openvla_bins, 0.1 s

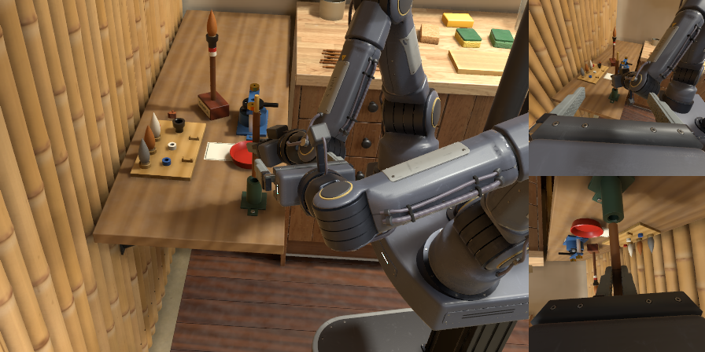R -18 -67 1225, -56 -9 82, -79 35 -50, 14. L 51 -20 901, -22 -31 92, 97 -10 20, 110. Base. Camera 860, 4 -79 -61

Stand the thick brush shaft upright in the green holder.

128 130 128 129 127 129 0 128 128 128 128 128 128 255 128 128 128
